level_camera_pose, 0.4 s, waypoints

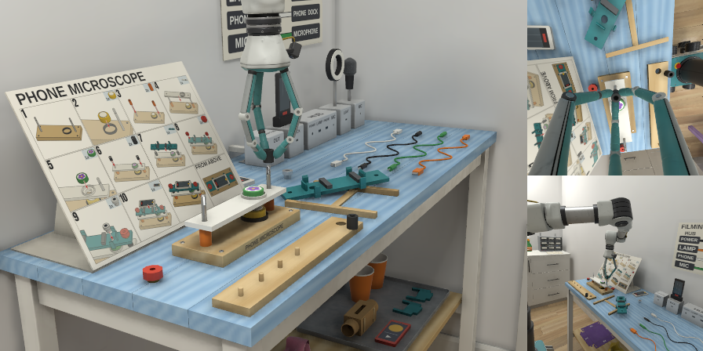R 0 286 1131, 1 100 -2, 32 -2 -95, 13, tips 0 -11 199, 12 7 199, -12 7 199. Base. Camera 412, -1 28 96, 100 3 0
R500571533501600498532498405013t500500500i500500500m500500500 B500500500

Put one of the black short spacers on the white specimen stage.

R500575533501600499532499405000t500509497i485494495m514494495
